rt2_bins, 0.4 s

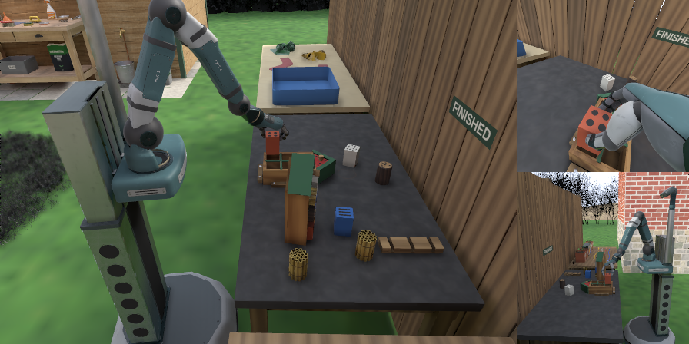R 479 231 988, 6 47 -88, 99 -12 0, 49, tips 15 14 124, 21 78 125, 4 78 126. Base. Camera 333 -943 1599, 6 83 -55, 100 -9 -3

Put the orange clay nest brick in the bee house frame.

0 130 126 126 130 129 125 165 129 134 127 129 125 127 127 127 127 128 128 128
